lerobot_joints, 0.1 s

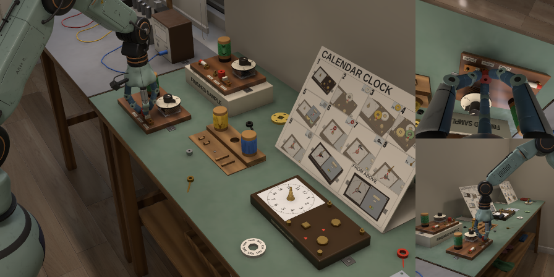R joints -27 33 92 -7 46 -44, 463 243 55, 0 0 -100, 26 97 0, 16, tips 0 -14 146, 16 8 147, -15 8 146. Torso joints 221. Camera -102 -1228 979, 38 74 -56, 87 -50 -6
{"j1.pos": -26.8, "j2.pos": 33.0, "j3.pos": 91.8, "j4.pos": -6.6, "j5.pos": 46.4, "j6.pos": -44.0, "grip.pos": 12, "thumb_x.pos": 0.0, "thumb_y.pos": -14.5, "thumb_z.pos": 146.2, "index_x.pos": 15.5, "index_y.pos": 7.7, "index_z.pos": 146.6, "middle_x.pos": -14.6, "middle_y.pos": 8.2, "middle_z.pos": 146.3, "t1.pos": 220.8}

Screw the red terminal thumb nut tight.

{"j1.pos": -26.9, "j2.pos": 33.1, "j3.pos": 91.6, "j4.pos": -6.5, "j5.pos": 46.7, "j6.pos": -14.6, "grip.pos": 1, "thumb_x.pos": 0.0, "thumb_y.pos": -4.7, "thumb_z.pos": 141.7, "index_x.pos": -0.3, "index_y.pos": 0.7, "index_z.pos": 138.8, "middle_x.pos": -1.1, "middle_y.pos": 0.5, "middle_z.pos": 138.8, "t1.pos": 220.8}
